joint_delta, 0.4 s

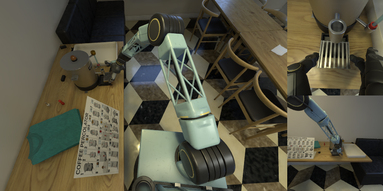R joints -19 63 20 82 32 28 -11, 692 559 60, -8 56 -82, 98 17 2, 92, tips 0 -61 176, 30 105 173, 0 55 178, -30 95 176. Torso joints 571. Base. Camera 7 210 925, 50 4 -86, 8 -100 0

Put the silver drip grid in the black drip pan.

R447510467460490517553485t500514499i500503498m500480498r500500500 B500500500
